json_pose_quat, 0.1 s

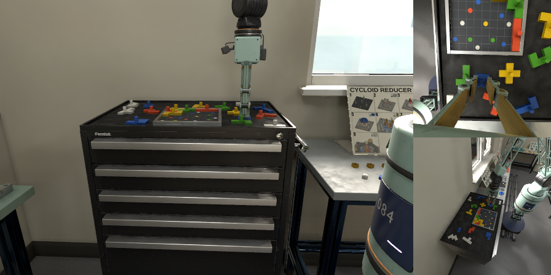R 365 -500 36, 0 0 -100, -11 -99 0, 30. Base. Camera 454 425 232, 5 -95 -31, -100 -5 0
{"arm": {"position": [0.365, -0.500, 0.036], "rotation": [0.001, 0.998, -0.057, 0.000], "gripper": 0.030}, "base": [0.000, 0.000, 0.000]}

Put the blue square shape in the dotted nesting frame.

{"arm": {"position": [0.365, -0.501, 0.036], "rotation": [0.002, 0.998, -0.057, 0.001], "gripper": 0.000}}
